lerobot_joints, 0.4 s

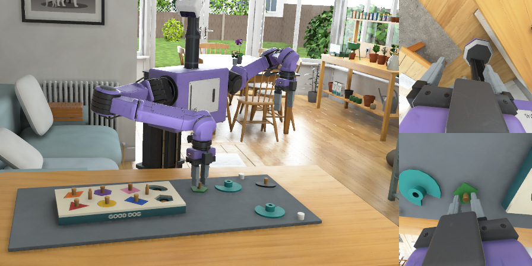R joints 116 81 54 126 -64 -96 86, 397 -319 44, 0 -1 -100, -22 -98 0, 26. L joints 168 72 35 131 -23 -116 89, 350 280 228, 0 0 -100, 0 -100 0, 94. Torso joints 804. Base. Camera 1431 -1553 658, -62 74 -26, 75 66 5
{"right_j1.pos": 116.1, "right_j2.pos": 80.6, "right_j3.pos": 54.4, "right_j4.pos": 126.3, "right_j5.pos": -63.8, "right_j6.pos": -95.6, "right_j7.pos": 86.0, "right_grip.pos": 28, "left_j1.pos": 168.0, "left_j2.pos": 72.2, "left_j3.pos": 35.5, "left_j4.pos": 131.2, "left_j5.pos": -23.1, "left_j6.pos": -116.3, "left_j7.pos": 88.6, "left_grip.pos": 100, "t1.pos": 804.4, "forward.pos": 0.0, "left.pos": 0.0, "turn_left.pos": 0.0}

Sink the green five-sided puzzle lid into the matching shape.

{"right_j1.pos": 114.9, "right_j2.pos": 80.1, "right_j3.pos": 53.6, "right_j4.pos": 125.9, "right_j5.pos": -66.0, "right_j6.pos": -93.3, "right_j7.pos": 85.2, "right_grip.pos": 28, "left_j1.pos": 168.0, "left_j2.pos": 72.2, "left_j3.pos": 35.5, "left_j4.pos": 131.2, "left_j5.pos": -23.1, "left_j6.pos": -116.3, "left_j7.pos": 88.6, "left_grip.pos": 100, "t1.pos": 804.4, "forward.pos": 0.0, "left.pos": 0.0, "turn_left.pos": 0.0}
